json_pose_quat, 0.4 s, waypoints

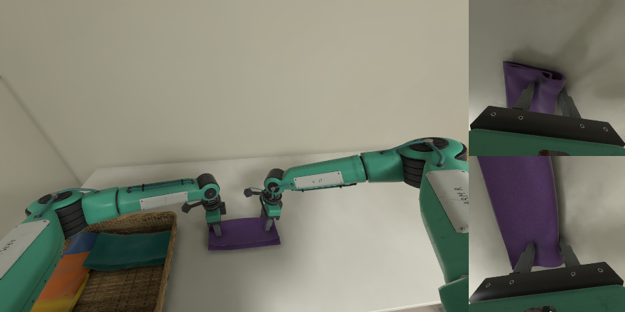R 531 -168 17, -12 11 -99, 99 4 -11, 48. L 526 23 18, -12 -12 -99, 99 1 -12, 47. Base. Head -5 36. Camera 143 -8 645, 80 -7 -59, -9 -100 0
{"right": {"position": [0.531, -0.168, 0.017], "rotation": [0.080, -0.694, -0.715, 0.002], "gripper": 0.048}, "left": {"position": [0.526, 0.023, 0.018], "rotation": [0.000, -0.700, -0.709, 0.085], "gripper": 0.047}, "base": [0.000, 0.000, 0.000], "head": [-0.088, 0.629]}

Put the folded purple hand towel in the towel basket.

{"right": {"position": [0.521, -0.168, 0.016], "rotation": [0.080, -0.694, -0.715, 0.001], "gripper": 0.031}, "left": {"position": [0.515, 0.023, 0.017], "rotation": [0.000, -0.699, -0.710, 0.082], "gripper": 0.040}, "head": [-0.086, 0.630]}
